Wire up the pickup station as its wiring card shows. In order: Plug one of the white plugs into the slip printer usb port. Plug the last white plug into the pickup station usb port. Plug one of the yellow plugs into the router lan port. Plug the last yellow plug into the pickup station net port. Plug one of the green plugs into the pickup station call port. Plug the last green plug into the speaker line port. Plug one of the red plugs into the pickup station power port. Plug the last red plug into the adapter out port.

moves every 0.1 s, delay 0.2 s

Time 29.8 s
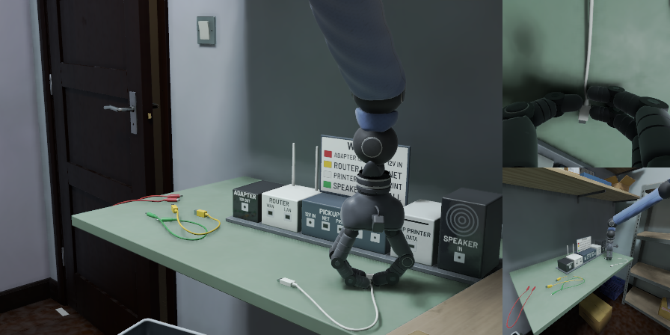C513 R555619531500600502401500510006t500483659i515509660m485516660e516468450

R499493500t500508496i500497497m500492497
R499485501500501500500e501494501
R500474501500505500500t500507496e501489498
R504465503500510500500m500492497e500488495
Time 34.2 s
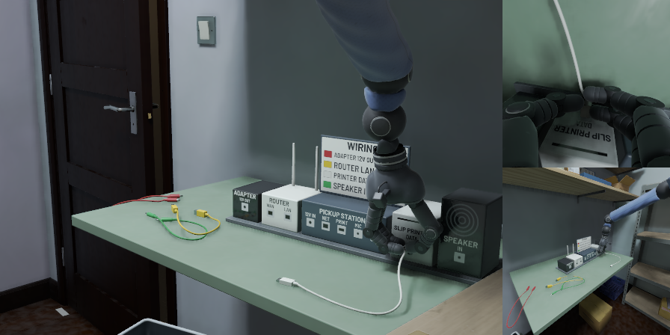C513 R574609546521597509420512559002t500485658i515505657m485516661e517468453

R497496500t500490501i500517503m500508499
R496491497t500489502i500515502m500509500
R493485493500499500500t500492501
R486479486500496501500t500497500
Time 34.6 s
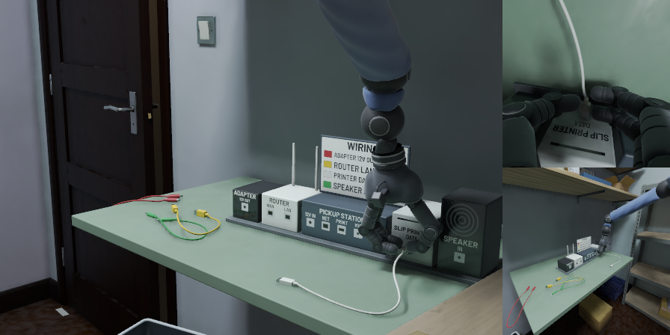C513 R573608546521597509420512559021t500477659i515520660m485521660e517467452

R477476480499491501500m500501500
R467483476498480502500
R460494477497468504500e493488471
R460500484496461504500e496490484
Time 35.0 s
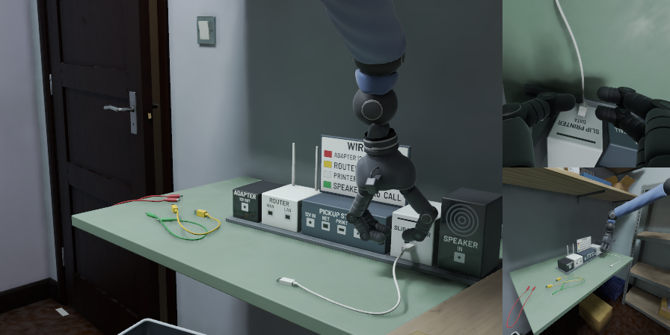C513 R563600537518598511411511544027t500474659i515524660m485524660e514462439

R462502492495459504500e499494496
R463503497494458504500e502495506
R463504499494458503500e504493512
R463504498494458501500
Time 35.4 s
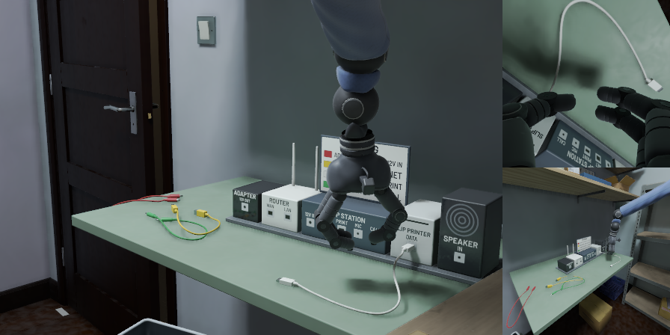C513 R548600533507599512401508492027t500474659i515524660m485524660e513459434

R462504497494459500500
R461508495494462500500e503505511
R463511494495467500500e501512505
R470510494496476500500
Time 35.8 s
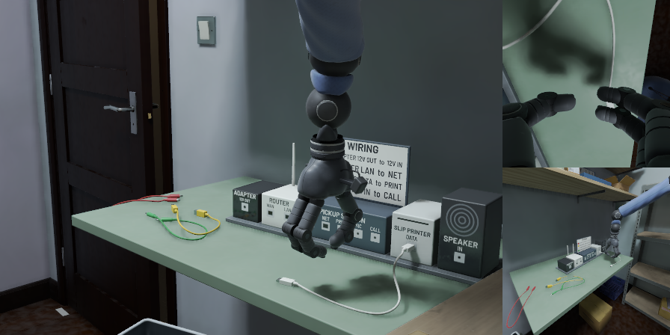C513 R530604531500600503430502428027t500474659i515524660m485524660e515456440

R480507496498486499500
R491503499499494500500
hold
R499498500500500500500
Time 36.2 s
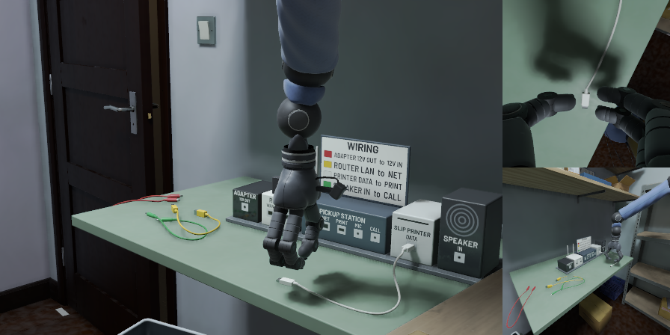C513 R521608529500600500451500413027t500474659i515524660m485524660e515459441

hold
R498500500t500501500
R499505500t500503499i500498500m500498499
R499511501501500501500t500502500m500498500
